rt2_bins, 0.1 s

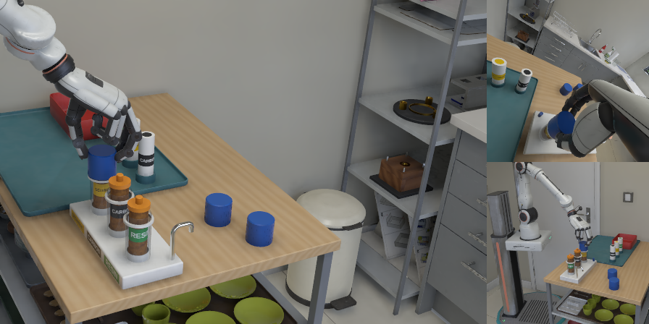R 506 -159 175, 0 -1 -100, 79 -61 0, 49, tips 22 32 176, 35 102 178, 9 102 178, -14 61 80, -31 59 72. Base. Camera -385 -1318 915, 67 58 -46, 68 -73 8

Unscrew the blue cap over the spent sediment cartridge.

0 128 128 128 128 128 128 190 128 115 132 129 135 130 128 134 130 128 128 128 128 128 128 128 128 128
